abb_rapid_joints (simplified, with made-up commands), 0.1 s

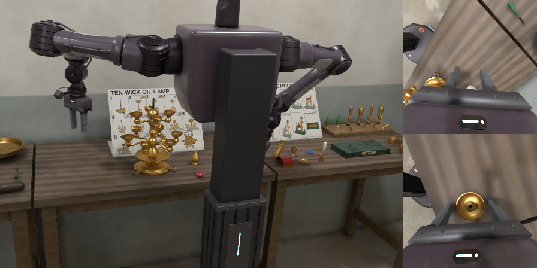R joints 75 73 -125 107 -28 -2 -139, 343 -282 801, 9 33 -94, 96 -26 0, 86. L joints 113 73 -129 100 -73 4 60, 432 415 974, 0 0 -100, 83 56 0, 48. Torso joints 811. Base. Camera -1130 516 1536, 87 -34 -35, -34 -94 6
T_ROB_R: MoveAbsJ [75.0,73.3,-125.5,107.4,-28.4,-2.4,-139.3], v10, fine, tool0;
T_ROB_R: g_MoveTo 85.7;
T_ROB_L: MoveAbsJ [113.5,72.6,-128.8,100.4,-72.8,3.8,60.0], v10, fine, tool0;
T_ROB_L: g_MoveTo 48.1;
Set_torso [811.3];
Set_base [0.0,0.0,0.0];

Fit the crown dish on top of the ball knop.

T_ROB_R: MoveAbsJ [74.7,73.1,-125.5,107.1,-28.1,-2.5,-139.4], v20, fine, tool0;
